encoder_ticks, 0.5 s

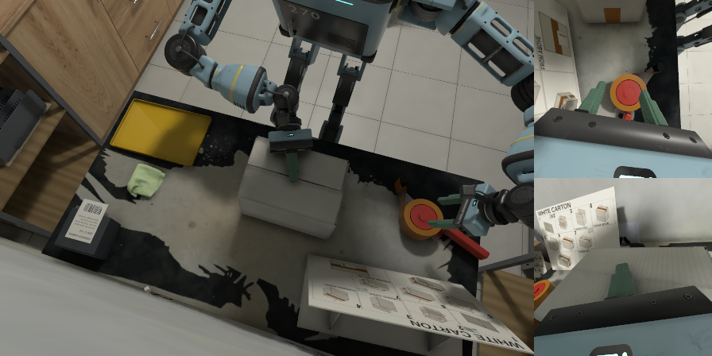R joints 90 14 -94 106 -12 -64 86, 542 103 917, 84 47 -26, 49 -87 -1, 0. L joints 82 71 -51 79 107 -93 -92, 482 467 916, -2 -48 -88, -99 13 -4, 60. Torso joints 412. Base. Camera 883 200 1727, -35 -18 -92, -41 91 -2
3073,2205,980,3249,1915,1317,3025,0,2977,2855,1465,2947,3265,995,997,60,412,0,0,2048

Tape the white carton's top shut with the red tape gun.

3071,2204,978,3237,1928,1317,3023,0,3003,2761,1438,2592,3167,862,621,60,411,0,0,2048
